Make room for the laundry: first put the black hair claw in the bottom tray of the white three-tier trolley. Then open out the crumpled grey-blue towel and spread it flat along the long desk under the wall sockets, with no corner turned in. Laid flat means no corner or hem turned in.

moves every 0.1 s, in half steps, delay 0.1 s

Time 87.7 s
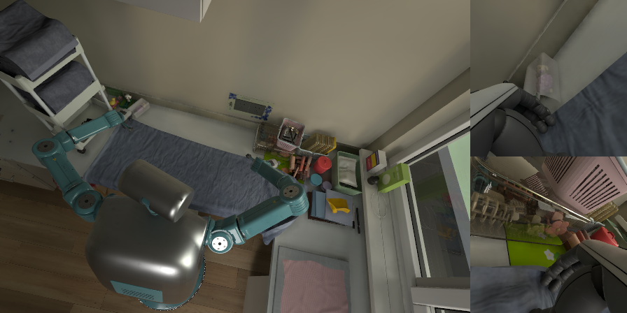C561 R587786385505600503587494549033t514521624i521569625m504570625e585697315 L388786442483598506486504401040t515480624i521425625m504425625e348727359

R496412480502498499500t501499500i500503500m500503501 L514424488
R497408470502494499500t500497500i500505500m500504501 L528420480501502497500i500501500
R504428461498488501500 L548442476498508496500t500501499
R511452449496478502500m500502500 L573468472497516495500
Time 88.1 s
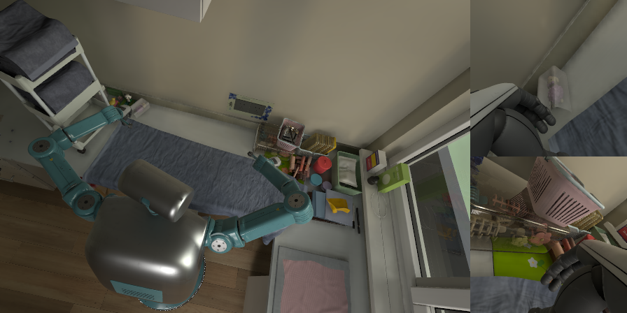C561 R587770381506600504586493551036t515521624i521572625m504573625e586692304 L391773439484598506486504401040t515480625i522425625m504425625e347724358

R511472444496474502500 L583486469499520494500t500501500e516492516
R508484452498478501500 L572494473499516494500e511492512
R506488465497482499500 L557498478499514494500
R505488468497484499500 L550498480498512496500
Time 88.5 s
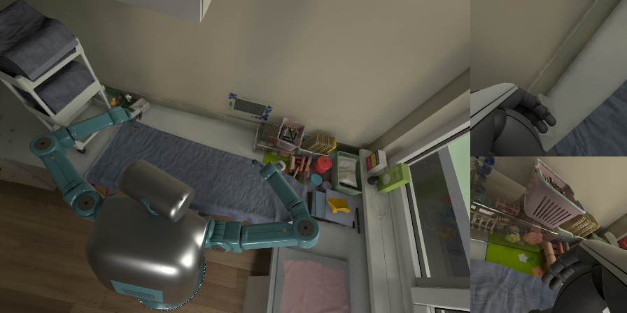C561 R589763370504600503576495564040t515519624i521574625m504574625e592700284 L407769434488599507474504403041t515481624i521426625m504425625e349722360

R504488466498482501500e501524447 L555498479498512496500
R506486460498478501500e484472441 L565498476499514494500
R509482454498478501500e469438435 L568498475499516494500
R511482444498476501500 L580496471499518494500
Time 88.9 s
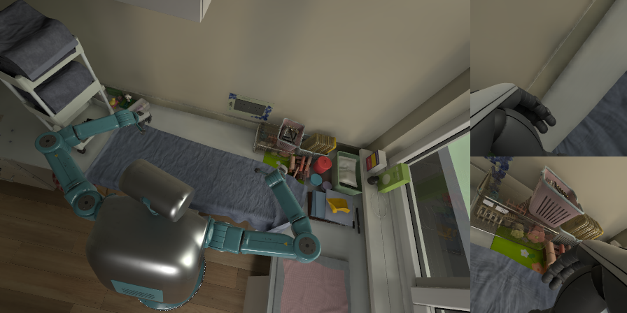C561 R590760363503600503566496575040t515519624i521574625m504574625e592703272 L420768429493599507465504406041t515481624i521426625m504425625e352722363

R512482439496472502500 L593496466498520492500
R513480436497470504500 L598496463497522490500
R509482436497468504500 L596498464497524490500e543500529
R505486438498466501500 L592500468498522492500e547498529
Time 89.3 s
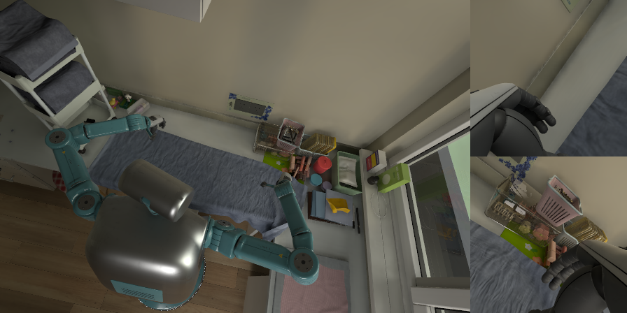C561 R592756350501600502549498587040t515519624i521574625m504574625e583690257 L439767422499600506452505413041t515481624i521426625m504425625e360722369

R503490442500466500500 L586506474500518496500e548502526
R500492441500464500500 L577512479501514497500e549508523
R498498442503462501500 L570518483501512497500e548510522
R496502446503462501500 L565520485499510498500
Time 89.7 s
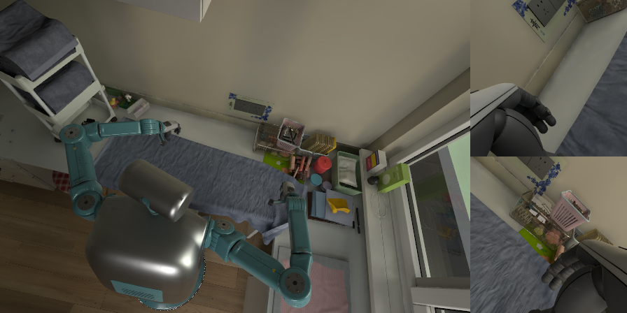C561 R593753336500600502526498597040t515519624i521574625m504574625e575691242 L458768416503600506440507420041t515481624i521426625m504425625e371722375

R491504446502462499500 L561522487500510500500
R489504447504460498500 L561522487500512500500
R489506447504460500500 L561522487500512500500
R488506448503462501500 L558524489502510499500
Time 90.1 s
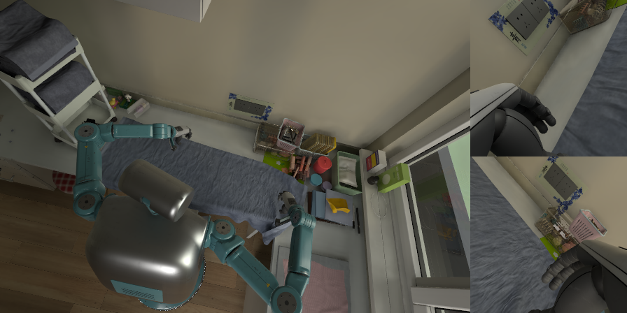C561 R592754325500600506498494600040t515519624i521574625m504574625e570703231 L472773413504600505434506425041t515481624i521426625m504425625e381725379

R485506447502462499500 L550530491502508499500
R481508444502462499500 L533542494e527518504
R476510443503462501500 L514554497500502500500
R482506458503474501500 L504542498
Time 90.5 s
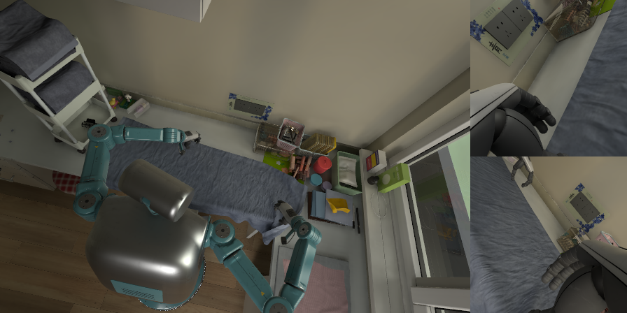C561 R588756313498600508470491595040t515519624i521574625m504574625e566713225 L482780412504600505430507429041t515481624i521426625m504425625e390729381

R492502481500488500500 L500520500
hold
L500500500
hold
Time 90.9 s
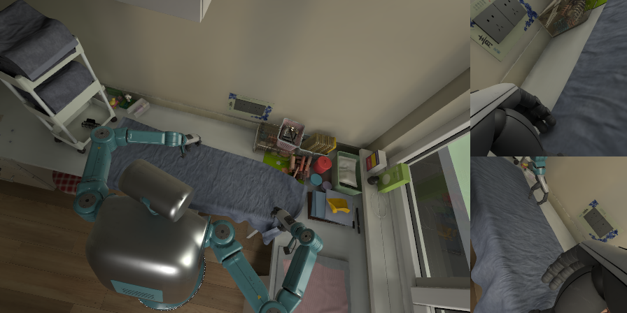C561 R586756307496600509458490590040t515519624i521574625m504574625e564716223 L483785412504600505429507430041t515481624i521426625m504425625e391732381

L500502500
L500504500
L500506500
L500508500
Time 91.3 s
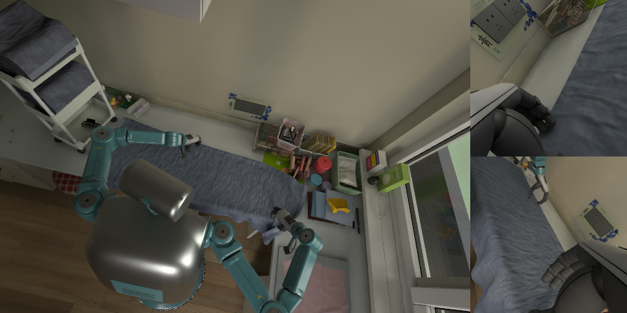C561 R586756308496600509458490590040t515519624i521574625m504574625e564716223 L483786412505600505429507430041t515481624i521426625m504425625e391732381

L500510500
Lt500499500
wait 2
L500508509
L502508517
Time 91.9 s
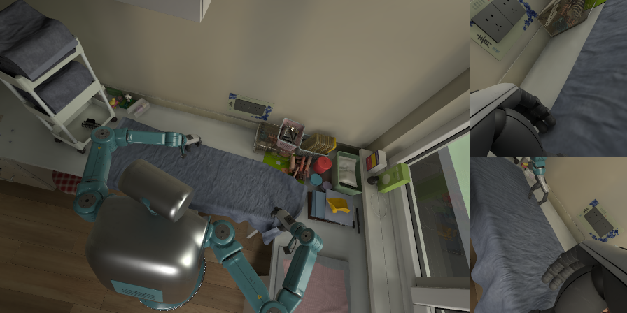C561 R586756307496600509458490590040t515519624i521574625m504574625e564716223 L483786412504600505429507430041t515481624i521426625m504425625e391732381

L503508523
L504508525t500499500
L504506525
L504506525
